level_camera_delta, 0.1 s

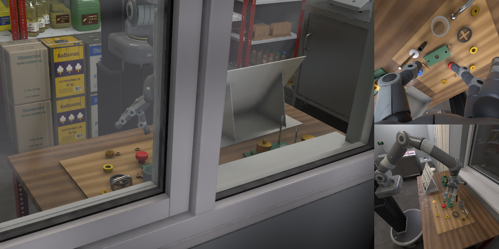R -36 653 1338, 0 100 0, -98 0 18, 70, tips 0 -48 176, 30 124 157, 0 46 178, -30 124 157. Base. Camera 1641, 2 43 90, 100 -6 0

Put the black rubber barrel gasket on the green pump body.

R478512491500494501499t500500500i500500499m500500500r500500500 B500500500
